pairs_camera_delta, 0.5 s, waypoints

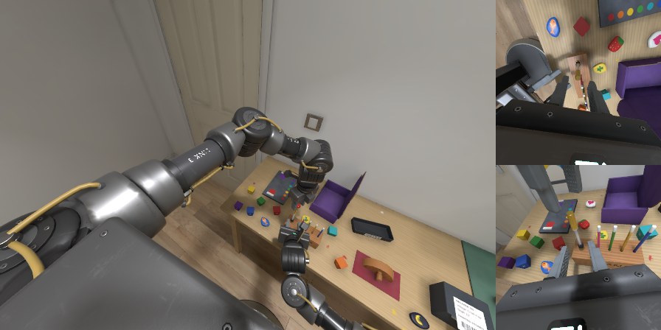R 200 258 725, 26 -22 94, 95 21 -21, 36. L 216 171 709, 0 71 70, 87 -35 35, 36. Base. Camera 826, 0 -71 -70

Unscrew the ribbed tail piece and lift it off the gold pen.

R: position x=+14 y=-12 z=+50 rotation rx=+0.0 ry=+0.2 rz=+0.1 grip=-10 | L: position x=-1 y=+29 z=+29 rotation rx=+0.0 ry=+0.0 rz=-0.1 grip=-13
